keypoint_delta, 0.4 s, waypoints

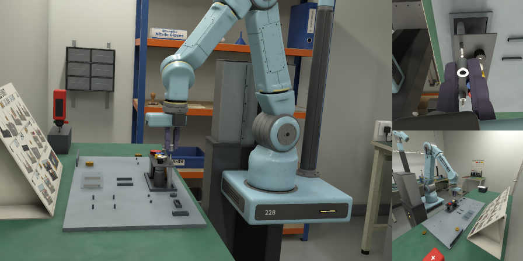R -47 247 1134, 0 100 1, -92 0 -39, 11. Base. Camera 383, 1 18 98, 100 -6 0

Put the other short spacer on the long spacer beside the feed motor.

R500510500496500498504500502 B499500500
